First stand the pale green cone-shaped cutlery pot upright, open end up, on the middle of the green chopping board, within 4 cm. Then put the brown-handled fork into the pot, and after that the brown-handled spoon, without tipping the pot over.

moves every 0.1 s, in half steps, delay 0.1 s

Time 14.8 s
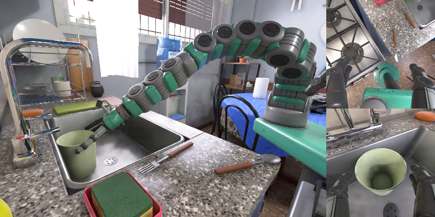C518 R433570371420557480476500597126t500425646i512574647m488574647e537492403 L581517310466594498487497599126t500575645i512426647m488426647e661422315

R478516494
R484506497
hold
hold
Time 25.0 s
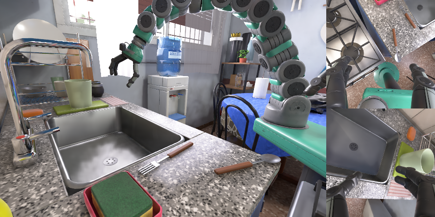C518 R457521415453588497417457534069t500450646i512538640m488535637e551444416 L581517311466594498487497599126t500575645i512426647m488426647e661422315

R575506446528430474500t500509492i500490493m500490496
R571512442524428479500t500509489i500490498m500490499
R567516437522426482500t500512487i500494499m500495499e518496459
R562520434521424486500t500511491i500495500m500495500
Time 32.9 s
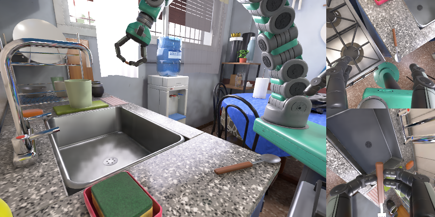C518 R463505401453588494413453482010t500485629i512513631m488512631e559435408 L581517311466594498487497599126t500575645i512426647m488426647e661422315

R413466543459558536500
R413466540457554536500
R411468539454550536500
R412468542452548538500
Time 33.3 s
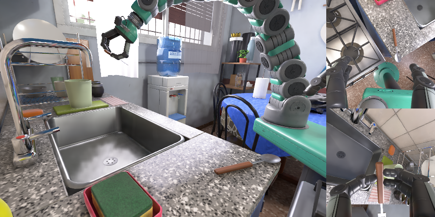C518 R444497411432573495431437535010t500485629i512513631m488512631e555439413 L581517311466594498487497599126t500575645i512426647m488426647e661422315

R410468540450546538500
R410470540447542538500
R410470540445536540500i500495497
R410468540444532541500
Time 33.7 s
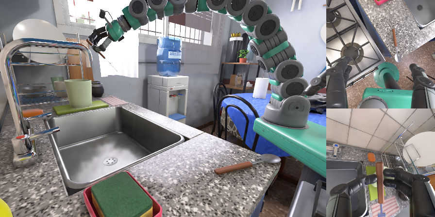C518 R424489420414551498466445576010t500485629i512513631m488512631e547446419 L581517311466594498487497599126t500575645i512426647m488426647e661422315

R410476535447526538500
R411480527455520535500
R412486517465514530500
R414494509473508527500
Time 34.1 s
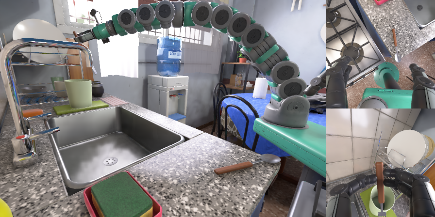C518 R405482429404527502495474596010t500485629i512512630m488512631e535458426 L581516311466594498487497599126t500575645i512426647m488426647e661422315

R429502504486504522500
R445504504497502516500
R463506502499502510500
R476508500
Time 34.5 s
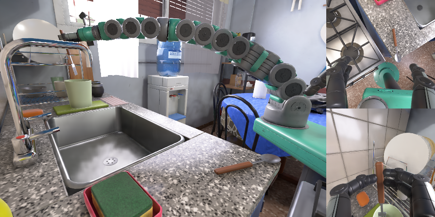C518 R389481432401514504502487599010t500485629i512512630m488512631e521474428 L580517311466594498487497599126t500575645i512426647m488426647e661422315

R489500498502500504500
R496504499
R500504497500500503500
hold
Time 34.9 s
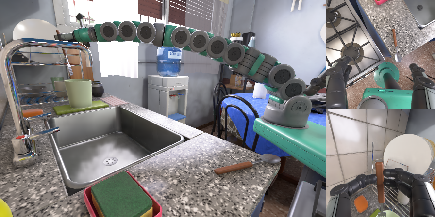C518 R386482432401512504503487599010t500485629i512512630m488512631e518479428 L581517310466594498487497599126t500575645i512426647m488426647e661422315

R499502499
hold
R500510500
R500522500501500499500
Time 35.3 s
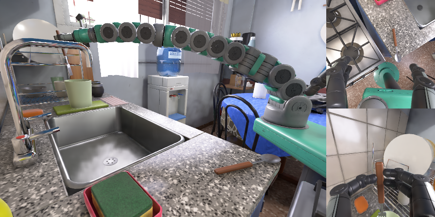C518 R386482432401511504503487599010t500485629i512512630m488512631e518479428 L581517311466594498487497599126t500575645i512426647m488426647e661422315

R497540500
R497556500
R499574501
R499582499
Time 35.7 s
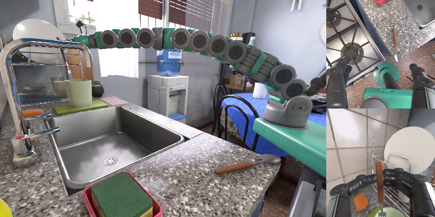C518 R385490432401511504503486599010t500485629i512512630m488512631e518481427 L581517311466594498487497599126t500575645i512426647m488426647e661422315

R499582501
R500582500
R500570500
R500556500
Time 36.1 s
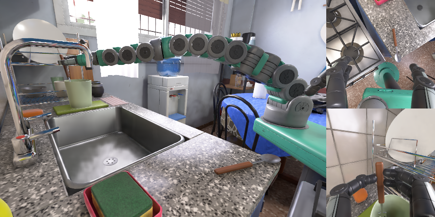C518 R385508432401511504503486599010t500485629i512512630m488512631e516488426 L580517311466594498487497599126t500575645i512426647m488426647e661422315

R500542500
R500526500
R500514500
R500508500
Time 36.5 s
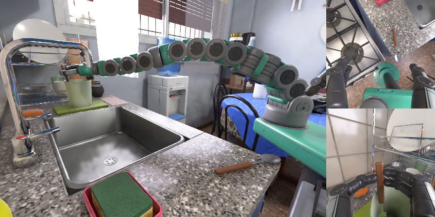C518 R385518432401511504503486599010t500485629i512512630m488512631e515493425 L581517311466594498487497599126t500575645i512426647m488426647e661422315

hold
hold
hold
Rt500502499i500498499m500497498
Rt500501500i500499500m500499500
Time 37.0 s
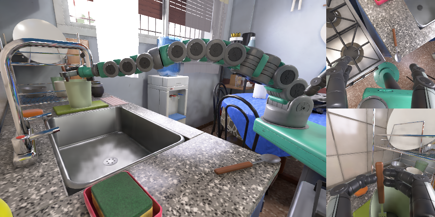C518 R385519432401511504503486599010t500485629i512512630m488512631e515494425 L581517311466594498487497599126t500575645i512426647m488426647e661422315

Rt500499500i500501500m500501500
Rt500498500i500502500m500502500
Rt500498500i500503500m500503500
Rt500497500i500503500m500503500
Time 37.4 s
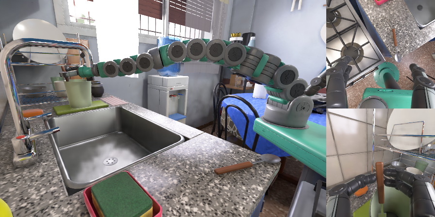C518 R385519432401511504503486599015t500482630i512514631m488514631e515494425 L581517311466594498487497599126t500575645i512426647m488426647e661422315

Rt500497500i500503500m500504500
Rt500498500i500503500
hold
hold
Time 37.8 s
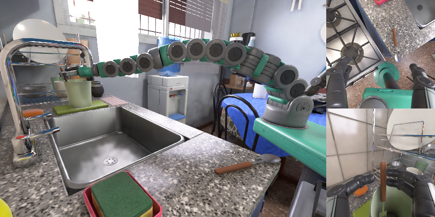C518 R385519432401511504503486599020t500480630i512517631m488518631e515494425 L581517311466594498487497599126t500575645i512426647m488426647e661422315

hold
hold
hold
hold
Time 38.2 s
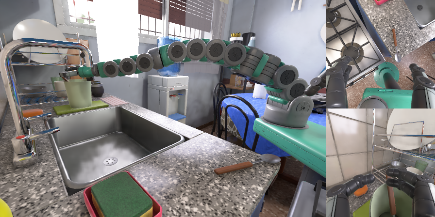C518 R385519432401511504503486599021t500480630i512518631m488518631e515494425 L581517311466594498487497599126t500575645i512426647m488426647e661422315

R508500500
R517498499i500501500m500501500
R531494498
R544492496500498497500t500499500
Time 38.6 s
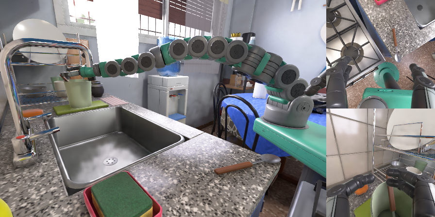C518 R388518432401511504503486599021t500480630i512519631m488518631e517492425 L580517311466594498487497599126t500575645i512426647m488426647e661422315

R562492485500498494500
R574492475498496490500
R579500463495494485500e558434504
R581506457492494479500
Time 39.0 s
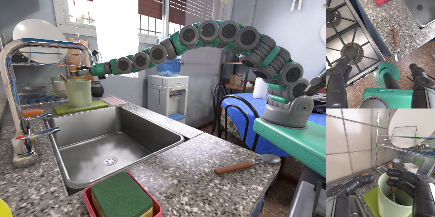C518 R402517428401516502500487599023t500479630i512519631m488519631e526480426 L581516311466594498487497599126t500575645i512426647m488426647e661422315

R584510446492492476500
R582512442493492475500
R582512439493492472500
R583514438494492471500
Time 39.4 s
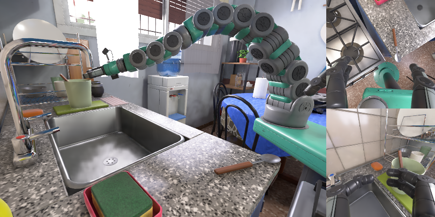C518 R420520415405531496494494600023t500479630i512519631m488519631e538466424 L580517310466594498487497599126t500575645i512426647m488426647e661422315

R583512440493492472500
R583514438493492472500
R583514438494492471500
R582514439497494470500
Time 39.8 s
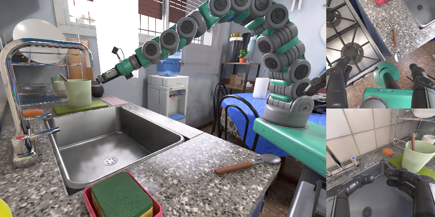C518 R439524401413548489488501599023t500479630i512519631m488519631e549455418 L580517311466594498487497599126t500575645i512426647m488426647e661422315

R582514439497494470500
R582516439497494470500
R583518438499494472500
R582512439500494473500
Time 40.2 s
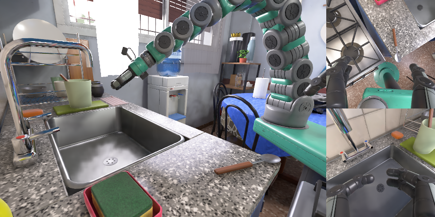C518 R457528388424564485485506599023t500479630i512519631m488519631e559447409 L580517311466594498487497599126t500575645i512426647m488426647e661422315

R583512438500492470500
R582514436500492470500
R580516438501490472500
R583516438504488471500
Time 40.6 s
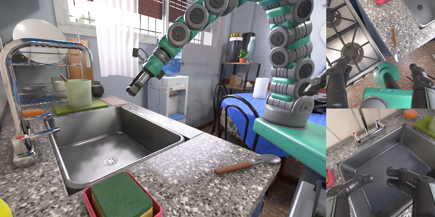C518 R475531374439577481481509598023t500479630i512519631m488519631e568441399 L581517311466594498487497599126t500575645i512426647m488426647e661422315

R582514439506490473500e525486466
R580514438504490474500e522488463
R582514439506490473500e522492458
R582512436507490474500e522494452
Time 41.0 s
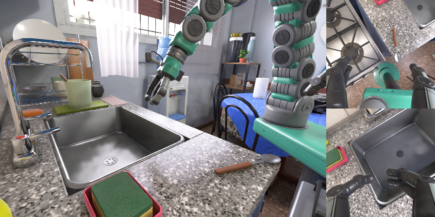C518 R494535360456587480476510597023t500479630i512519631m488519631e574439391 L580517311466594498487497599126t500575645i512426647m488426647e661422315

R582514436509490475500
R582516436510490474500
R582514436511492475500
R582516436511492475500
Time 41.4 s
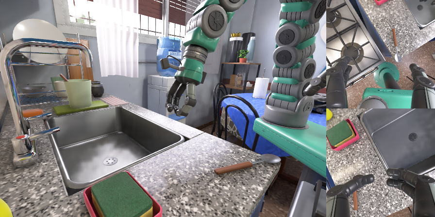C518 R512538346473595484471508595023t500479630i512519631m488519631e579438379 L580517311466594498487497599126t500575645i512426647m488426647e661422315

R580520438513492477500
R576520439512492478500
R568524445513496479500
R559532456512498481500
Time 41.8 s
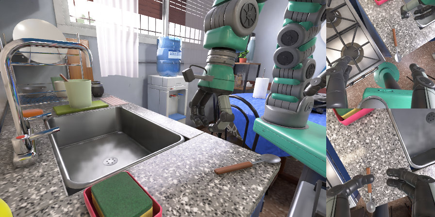C518 R529542333489599492467504594023t500479630i512519631m488519631e584440366 L581517311466594498487497599126t500575645i512426647m488426647e661422315

R545532465511500485500
R531528474508502488500
R518520483504502493500
R511514491
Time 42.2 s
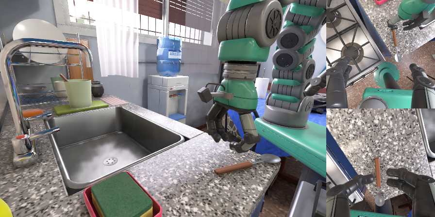C518 R538549327499600499468500595023t500479630i512519631m488519631e585445356 L580517311466594498487497599126t500575645i512426647m488426647e661422315

R505508497501500499500
R501502499501500499500
hold
hold
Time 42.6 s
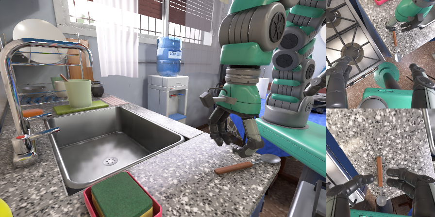C518 R539550326500600500468500595023t500479630i512519631m488519631e585447354 L580517311466594498487497599126t500575645i512426647m488426647e661422315

R500510500
R500520500
R500534500
R500546497
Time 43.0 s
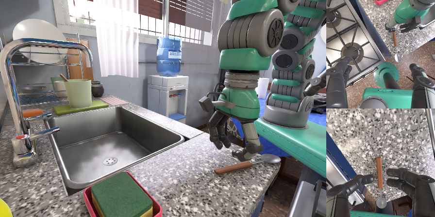C518 R539553326500600500468500595023t500479630i512519631m488519631e584448354 L581517311466594498487497599126t500575645i512426647m488426647e661422315

R500548497
R499542499
R499528499
R500518500
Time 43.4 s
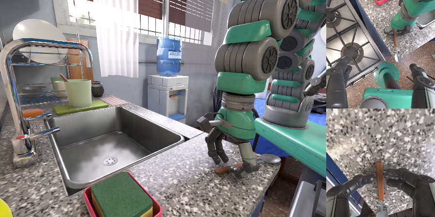C518 R539563326500600500468500595023t500479630i512519631m488519631e581454351 L580517311466594498487497599126t500575645i512426647m488426647e661422315

R500512500
hold
Rt500503500i500497500m500497500
Rt500505500i500495500m500495500
Rt500505500
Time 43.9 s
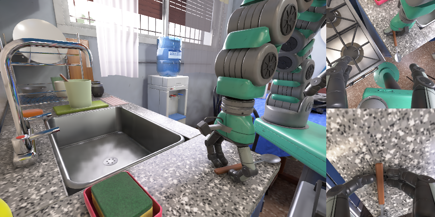C518 R539565325500600500468500595022t500479629i512519630m488519630e581455351 L581517311466594498487497599126t500575645i512426647m488426647e661422315

R501504501t500504500i500495500m500495500
Rt500503500i500495500m500495500
Rt500498500
Rt500499500i500500499m500500499
Rt500502499i500499499m500499499
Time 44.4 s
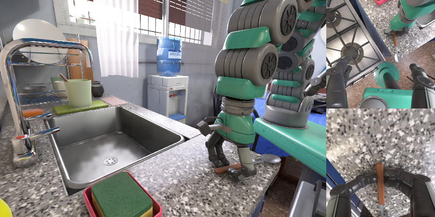C518 R539565325500600500468500595012t500483629i512513630m488513630e581455351 L581517311466594498487497599126t500575645i512426647m488426647e661422315

Rt500505498i500498499m500498499
hold
Rt500505498i500496499m500496499
hold
hold
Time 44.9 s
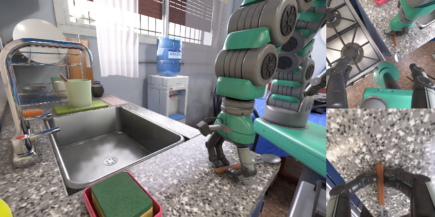C518 R539565325500600500468500595011t500485628i512513630m488513630e581455351 L581517311466594498487497599126t500575645i512426647m488426647e661422315

R501500501
R501496501
R500484500
R499472501
